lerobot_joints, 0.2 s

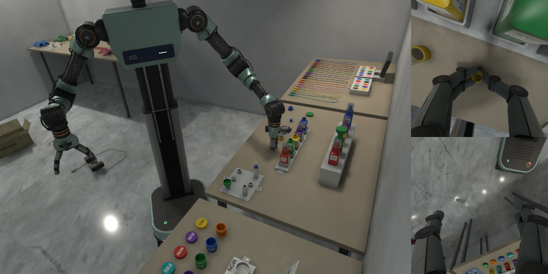R joints 0 37 109 39 -105 -90, 410 -386 222, 0 0 -100, -21 98 0, 126, tips 0 -75 146, 12 74 147, -12 74 147. L joints -6 38 69 37 -72 138, 333 529 23, -7 4 -100, 86 -50 -8, 7, tips 0 12 143, 12 -11 145, -12 -15 146. Torso joints 901. Base. Camera 1419 -7 897, -82 14 -55, 23 97 -9
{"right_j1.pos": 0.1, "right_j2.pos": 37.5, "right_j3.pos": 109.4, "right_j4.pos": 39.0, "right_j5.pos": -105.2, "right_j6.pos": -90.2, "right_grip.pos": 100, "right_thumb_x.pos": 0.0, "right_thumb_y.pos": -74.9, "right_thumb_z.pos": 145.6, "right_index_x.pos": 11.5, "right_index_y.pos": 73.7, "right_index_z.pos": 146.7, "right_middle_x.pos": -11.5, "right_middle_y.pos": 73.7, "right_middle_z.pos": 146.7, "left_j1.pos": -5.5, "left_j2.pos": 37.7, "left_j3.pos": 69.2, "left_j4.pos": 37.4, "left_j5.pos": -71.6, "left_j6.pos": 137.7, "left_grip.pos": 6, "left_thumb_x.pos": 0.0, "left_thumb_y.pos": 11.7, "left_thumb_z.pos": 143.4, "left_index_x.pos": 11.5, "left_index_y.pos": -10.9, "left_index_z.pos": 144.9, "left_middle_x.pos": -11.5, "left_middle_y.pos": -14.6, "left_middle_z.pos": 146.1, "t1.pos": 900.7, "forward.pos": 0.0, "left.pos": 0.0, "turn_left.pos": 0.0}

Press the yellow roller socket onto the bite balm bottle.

{"right_j1.pos": 0.1, "right_j2.pos": 37.5, "right_j3.pos": 109.4, "right_j4.pos": 39.0, "right_j5.pos": -105.2, "right_j6.pos": -90.2, "right_grip.pos": 100, "right_thumb_x.pos": 0.0, "right_thumb_y.pos": -74.9, "right_thumb_z.pos": 145.6, "right_index_x.pos": 11.5, "right_index_y.pos": 73.6, "right_index_z.pos": 146.8, "right_middle_x.pos": -11.5, "right_middle_y.pos": 73.6, "right_middle_z.pos": 146.8, "left_j1.pos": -6.9, "left_j2.pos": 39.4, "left_j3.pos": 72.3, "left_j4.pos": 38.8, "left_j5.pos": -73.1, "left_j6.pos": 139.2, "left_grip.pos": 0, "left_thumb_x.pos": 0.0, "left_thumb_y.pos": -17.8, "left_thumb_z.pos": 124.5, "left_index_x.pos": 11.5, "left_index_y.pos": 10.1, "left_index_z.pos": 133.9, "left_middle_x.pos": -11.5, "left_middle_y.pos": 12.9, "left_middle_z.pos": 132.0, "t1.pos": 900.8, "forward.pos": 0.1, "left.pos": 0.2, "turn_left.pos": 0.0}
